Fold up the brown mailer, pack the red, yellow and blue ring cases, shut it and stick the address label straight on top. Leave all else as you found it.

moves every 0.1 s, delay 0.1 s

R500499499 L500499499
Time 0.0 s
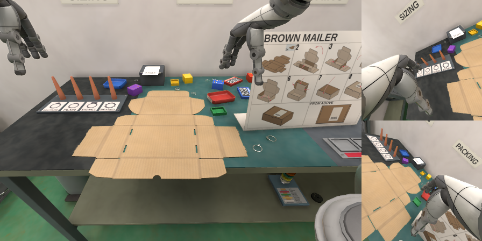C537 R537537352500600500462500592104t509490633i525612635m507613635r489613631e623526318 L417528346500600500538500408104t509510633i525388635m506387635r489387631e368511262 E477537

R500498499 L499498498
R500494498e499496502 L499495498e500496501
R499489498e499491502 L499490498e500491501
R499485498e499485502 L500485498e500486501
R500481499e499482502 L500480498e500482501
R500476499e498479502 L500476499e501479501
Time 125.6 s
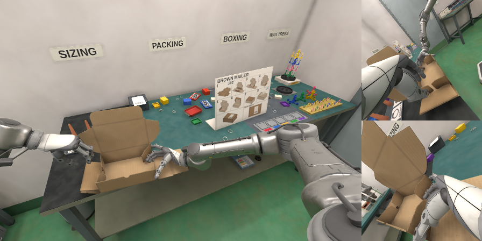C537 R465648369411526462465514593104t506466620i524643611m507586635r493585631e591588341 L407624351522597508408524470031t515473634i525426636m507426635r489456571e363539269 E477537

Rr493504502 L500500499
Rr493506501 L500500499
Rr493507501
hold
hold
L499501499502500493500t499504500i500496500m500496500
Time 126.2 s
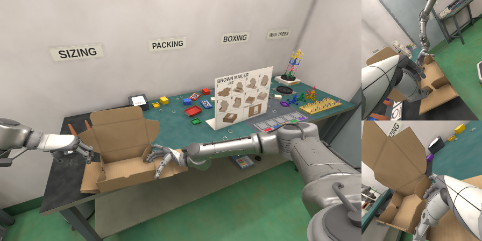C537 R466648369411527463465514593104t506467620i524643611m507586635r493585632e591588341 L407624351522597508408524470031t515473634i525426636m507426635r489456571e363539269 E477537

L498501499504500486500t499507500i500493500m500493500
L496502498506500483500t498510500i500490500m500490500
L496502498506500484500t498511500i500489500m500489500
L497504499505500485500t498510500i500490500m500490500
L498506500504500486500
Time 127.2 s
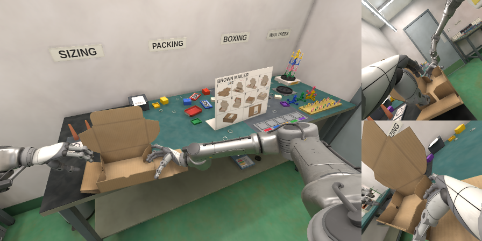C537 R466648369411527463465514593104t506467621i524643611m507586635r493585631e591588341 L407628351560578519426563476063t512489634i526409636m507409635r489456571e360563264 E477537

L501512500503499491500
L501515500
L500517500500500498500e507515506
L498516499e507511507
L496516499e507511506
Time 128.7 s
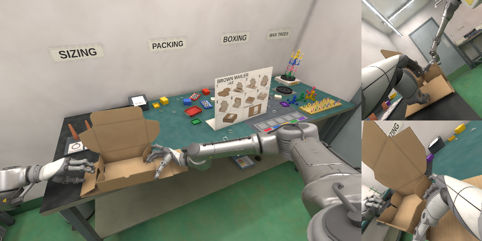C537 R466648369411527463465514593104t506467621i524643611m507586635r493585631e590588341 L404644350568570522434572479058t513484634i526409636m507409635r489456571e366581267 E477537

L498501499501500498500
L494500498501500497500t498511500
L492498497501500497500t498510500
L493495498t499509500
L497489499t500502500
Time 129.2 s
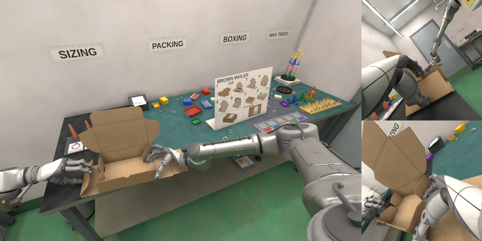C537 R466648369411527463465514593104t506467621i524643611m507586635r493585631e591588341 L403644349570568523435574479067t511493634i526409636m507409635r489456571e366582267 E477537

L500486500t501496500
L502491500t501494500
L501497500
hold
hold
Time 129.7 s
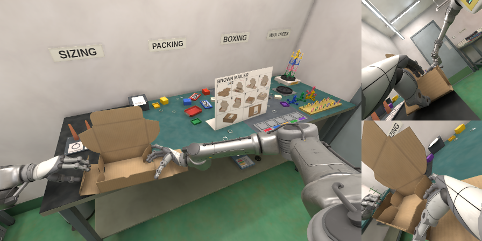C537 R466648369411527463465514593104t506467621i524643611m507586635r493585631e591588341 L402640349570567523436574480065t512490634i526409636m507409635r489456571e364579265 E477537

Lt500499500
hold
L500500501
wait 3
L498500499500500498500t499503500i500496500m500496500
R501510499497499498500 L496500498501500496500t499507500i500493500m500493500
R501510498497498499500 L495500498501500495500t498510500i500490500m500490500
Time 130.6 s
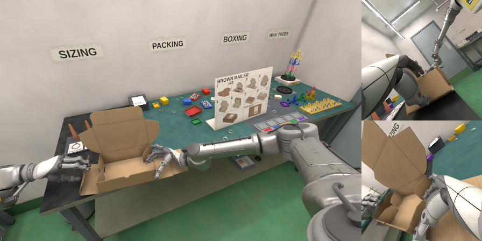C537 R466648369411527463465514593104t506467621i524643611m507586635r493585631e591588341 L402639349571567523437575480065t512490634i526409636m507409635r489456571e364580266 E477537

R501510498496498499500 L495500498501500496500t499509500i500491500m500491500
Rr493501500 L499503499501500497500i500495500
Rr493502499 L502507500
L504510501
Rt500503502r493503499 L505509501
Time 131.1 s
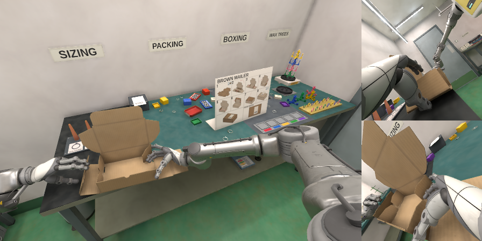C537 R466648369412526461463514592104t506468621i524643611m507586635r493585631e591590340 L401641348575561524441579481087t510501634i526398636m507397635r489456571e366584266 E477537

Rr493504500 L512505502
Rr493504501 L518500504
L519493505
L517488505e497488504
L515485505500500501500
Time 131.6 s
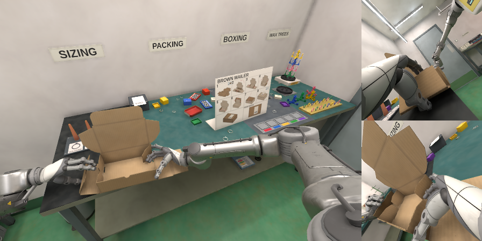C537 R466648369412526460463514592104t506468622i524644611m507586635r493586630e591590340 L407642350575562524441579481088t510501634i526398636m507397635r489456571e367585267 E477537

L515486504499500502500
L517487505499500503500t500499500
L519489505499500503500
L520491506499500504500
R501510498497500498500 L519494505499500505500t500497500
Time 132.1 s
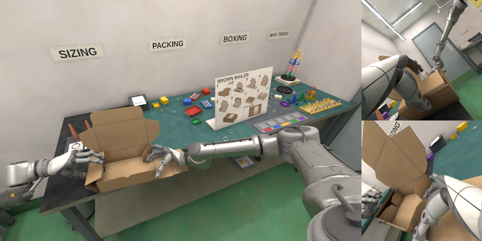C537 R466648369412526460463514592104t506468622i524644611m507586635r493586630e591590340 L416635352572565524438576480089t510502634i526398636m507397635r489456571e365576267 E477537

L513496504
L506499502
Lt501495501
hold
Rt500502502r494500502 Lt501495501
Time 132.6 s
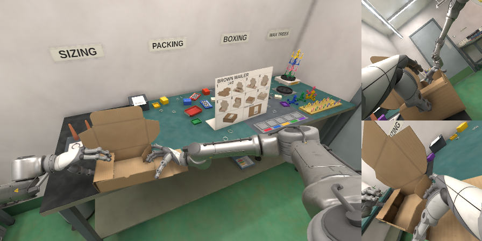C537 R466648369412526460463514592104t506468622i524644611m507586635r493586630e591590340 L421634354569568523435573479089t510503633i526398636m507397635r489456571e364573268 E477537

Rt500504504r494501502 Lt501495501
Rt501507505r494501503
Rt501510505 Lt501495501
Rt501506503r493502502
Rt500502501r493502500 L500500500
